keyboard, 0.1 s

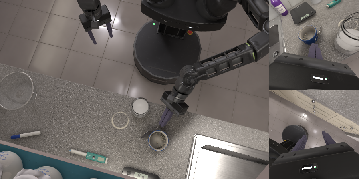R -139 809 416, 7 98 -16, -90 0 -43, 66. L 131 928 53, -32 68 -66, -58 41 71, 2. Camera 968, 0 98 22, 100 0 0

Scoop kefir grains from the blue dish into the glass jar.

L> d4 r1 s4 x2
